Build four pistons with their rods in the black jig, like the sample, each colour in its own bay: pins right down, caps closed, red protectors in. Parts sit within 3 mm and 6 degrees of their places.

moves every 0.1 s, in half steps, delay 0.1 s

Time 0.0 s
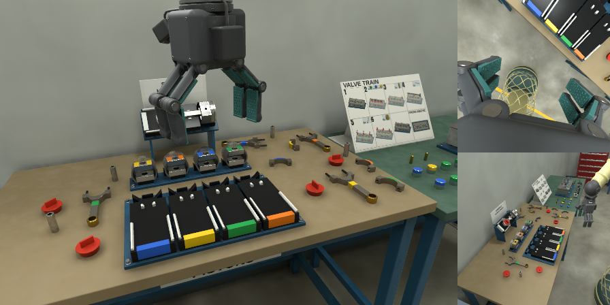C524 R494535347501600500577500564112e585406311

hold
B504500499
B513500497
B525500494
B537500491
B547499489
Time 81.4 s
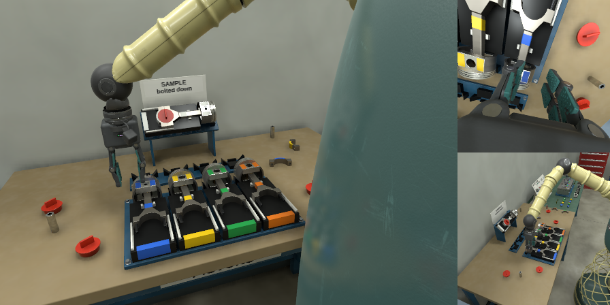C524 R428589412501600500405501468044e532470417

R394508449
R394510449
R392514448
R395514451e419550451
R411516458
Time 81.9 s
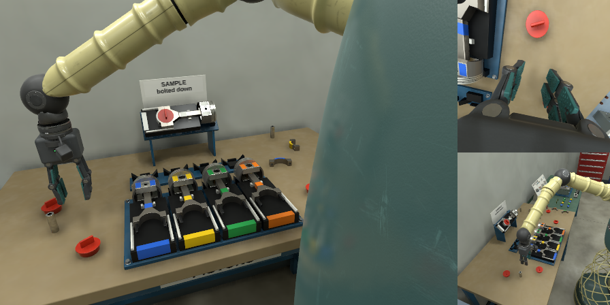C524 R401592398501600500405501468044e511479406

R433516468
R460514481
R482514492
R496508500
hold
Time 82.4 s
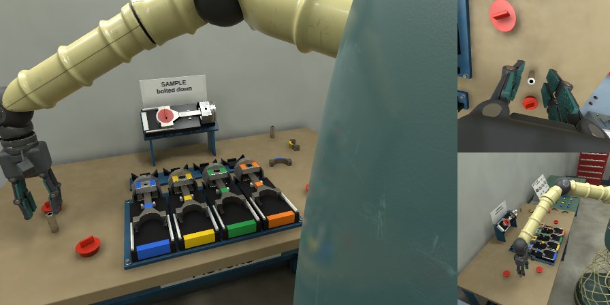C524 R388596392501600500405501468044e498488397

R500500500
hold
hold
hold
hold
hold
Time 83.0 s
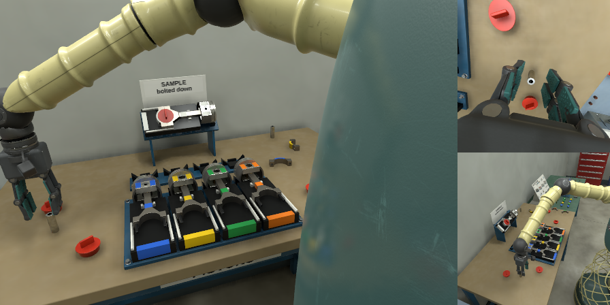C524 R388596392500600500405500468044e498488397

R498522506
R495542513
R496542509
R498526504
R502512501
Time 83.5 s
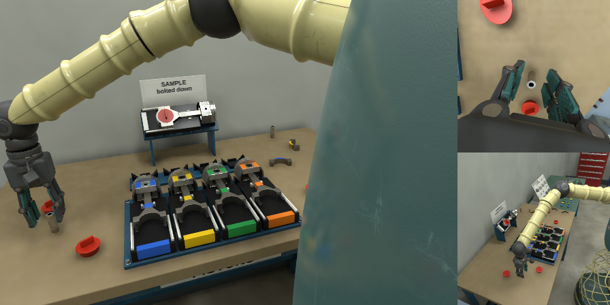C524 R387603394501600500405500468044e496493397

hold
R500500500
R500498500500500500465
R501498498
hold
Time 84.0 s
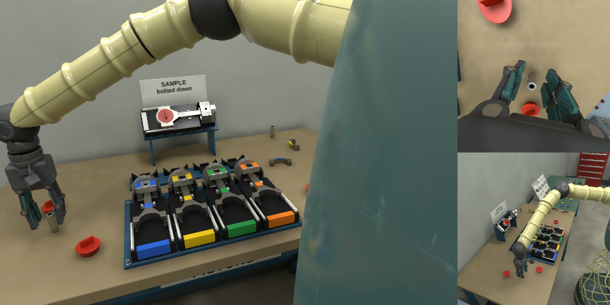C524 R387604394500600500405500468023e496494397

hold
hold
hold
R506486502
R518470508e522476516
R541456515e542458529
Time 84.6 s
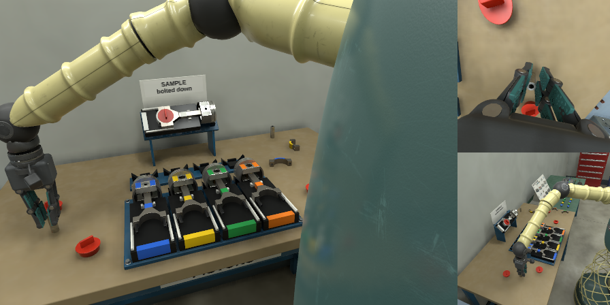C524 R388602394500600500405500468016e498491399

R563450525e558444537
R578448531e570436540
R584450533e576440541
R587454535
R589456535
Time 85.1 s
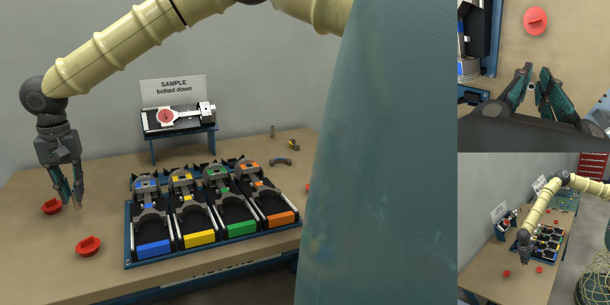C524 R407589402499600500405500468016e517475409

R592460534
R594464535
R596470536e588464533
R597474538e591470532
R597482538e591472527
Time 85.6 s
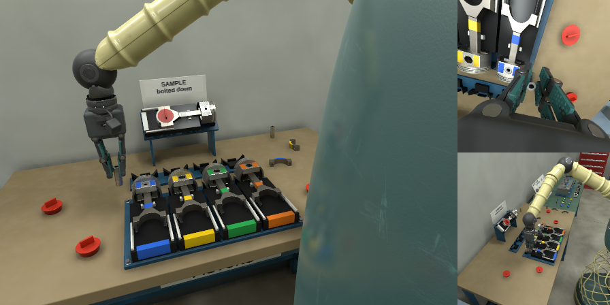C524 R430580411500600500405500468016e536464416

R597486538e589476525
R597494537e588482522
R593502537e585488520
R578516531
R558526522
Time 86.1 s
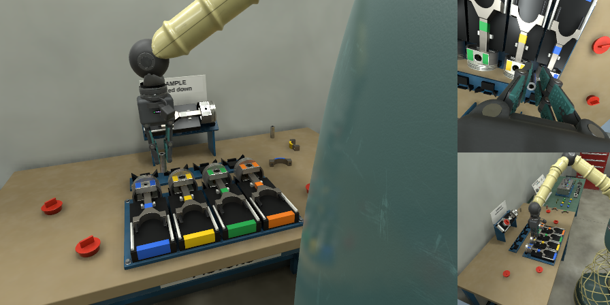C524 R456577422500600500405500468016e561458423

R531526513
R509518504
R500510500
hold
hold
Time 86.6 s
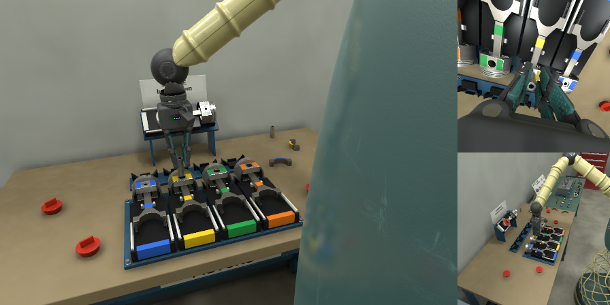C524 R464583425501600500405500468016e566460426

hold
R501504503
R502510505
R500514504
R499518502
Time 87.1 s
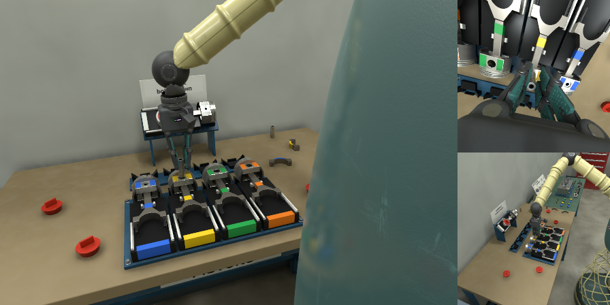C524 R465585426500600500405500468016e566461426

R498528499
R499536497
R500538500e492522510
R500534500
R500520500
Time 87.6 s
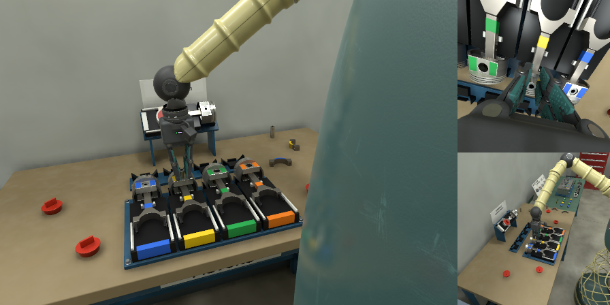C524 R465594426501600500405500468016e562466428

R501506498500500500527
hold
hold
hold
hold
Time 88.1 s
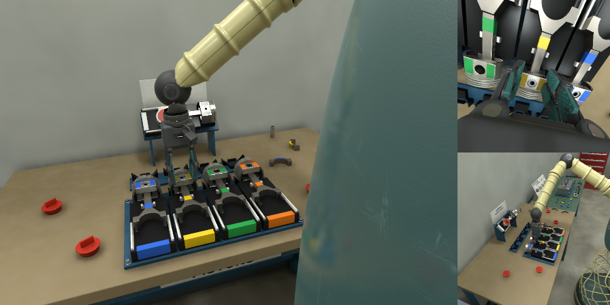C524 R465595426500600500405500468044e562466428

hold
R500480500
R502464505502502501500
R520464530502508501500
R539476562500514500500
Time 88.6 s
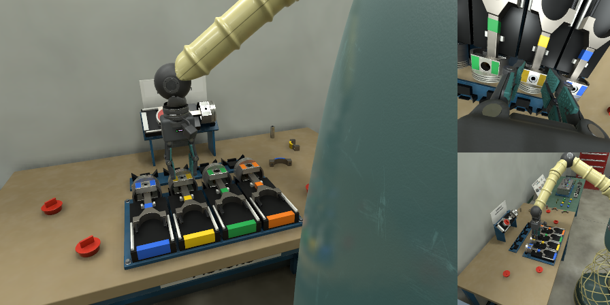C524 R465590427500600501405500470044e564463427

R551490584497522501500e560510517
R556498593498528499500e559516519
R558502594500532500500e550514515
R555502591500534500500e544510510
R555504591500538500500e539512510
